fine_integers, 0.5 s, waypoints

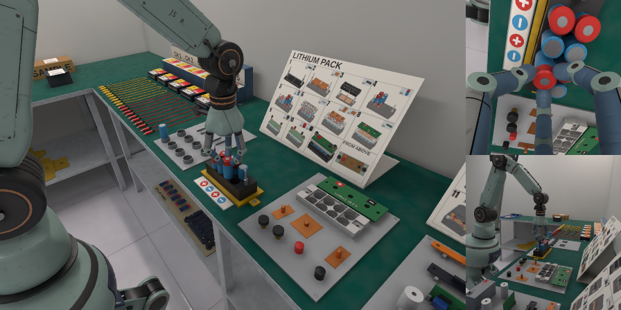R 387 -30 96, -1 1 -100, 97 -24 -1, 21, tips 0 -17 147, 17 10 146, -16 10 147. Base. Camera 73 -491 490, 48 67 -57, 79 -62 -5
38722,-3033,9585,-24699,-19247,7,2130,0,-1727,14664,1724,1019,14643,-1589,975,14660,0,0,0

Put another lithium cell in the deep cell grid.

38685,-3031,8222,-24797,-19325,3,643,0,-1100,14387,988,558,14330,-851,496,14279,1,0,-3
